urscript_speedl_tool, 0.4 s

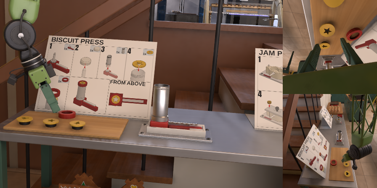R -251 301 1082, 39 91 14, -30 -2 95, 62. Base. Camera 373, 1 22 97, 100 -5 0

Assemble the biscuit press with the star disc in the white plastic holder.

speedl(in_tool([0.006, 0.001, -0.001, 0.00, -0.01, -0.04]), a=5)
rq_move(103)
set_base([0.000, 0.000, 0.000])
